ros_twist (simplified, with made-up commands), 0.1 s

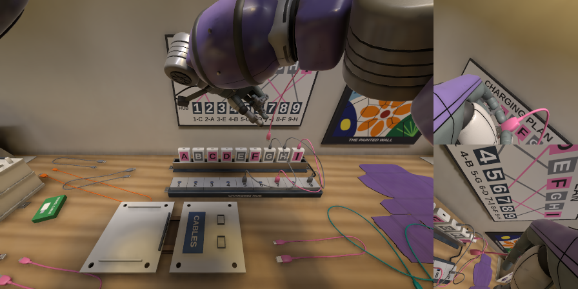R 572 -115 282, -31 -68 -66, 87 -48 8, 14, tips 15 27 125, 15 67 126, 6 44 74, -10 40 66. L 558 -116 531, 67 -61 -42, -67 -74 0, 4, tips 18 -33 106, 18 -60 108, 7 -45 63, -10 -43 56. Base. Head 0 33. Camera 200 0 441, 84 0 -54, 0 -100 0

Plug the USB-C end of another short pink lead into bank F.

right_twist: {linear: {x: 0.141, y: 0.076, z: -0.011}, angular: {x: 0.00, y: 0.00, z: 0.00}}
right_gripper: {position: 0.014}
right_thumb: {thumb_x: 0.000, thumb_y: 0.000, thumb_z: 0.000}
right_index: {index_x: 0.000, index_y: 0.000, index_z: 0.000}
right_middle: {middle_x: 0.000, middle_y: 0.000, middle_z: 0.000}
right_ring: {ring_x: 0.000, ring_y: 0.000, ring_z: 0.000}
left_twist: {linear: {x: 0.000, y: 0.000, z: 0.000}, angular: {x: 0.00, y: 0.00, z: 0.00}}
left_gripper: {position: 0.000}
left_thumb: {thumb_x: 0.000, thumb_y: 0.000, thumb_z: 0.000}
left_index: {index_x: 0.000, index_y: 0.000, index_z: 0.000}
left_middle: {middle_x: 0.000, middle_y: 0.000, middle_z: 0.000}
left_ring: {ring_x: 0.000, ring_y: 0.000, ring_z: 0.000}
cmd_vel: {linear: {x: 0.000, y: 0.000}, angular: {z: 0.00}}
head: {pan: 0.00, tilt: 0.00}
